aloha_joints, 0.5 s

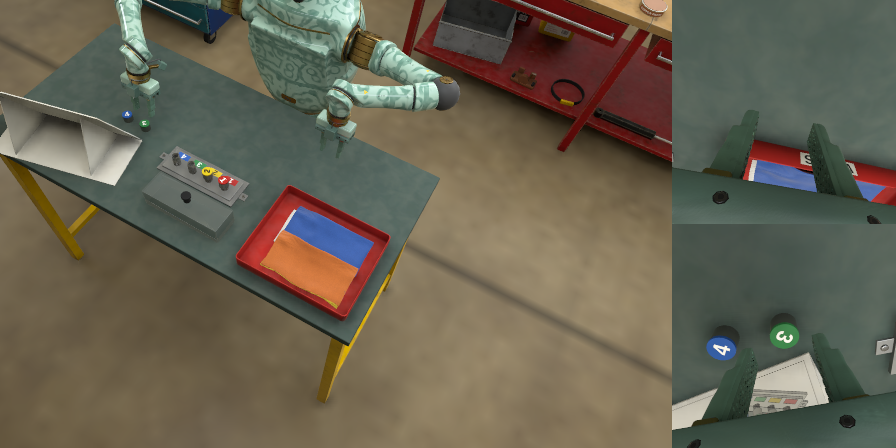R joints 115 63 -105 107 116 -94 73, 524 -329 928, 17 1 -99, 1 100 1, 49. L joints 137 70 -115 136 127 -100 94, 397 281 978, 15 -1 -99, 0 100 -1, 44. Torso joints 244. Base. Camera 1377 665 2271, -49 -16 -85, -45 89 9
[2.389, 1.227, -2.001, 2.368, 2.224, -1.754, 1.644, 0.40, 2.012, 1.094, -1.829, 1.868, 2.032, -1.633, 1.276, 0.44, 0.244, 0.000, 0.000, 0.000]

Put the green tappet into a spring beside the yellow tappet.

[2.389, 1.226, -2.001, 2.368, 2.224, -1.754, 1.644, 0.40, 1.987, 1.085, -1.830, 1.852, 2.007, -1.610, 1.264, 0.44, 0.244, 0.000, 0.000, 0.000]
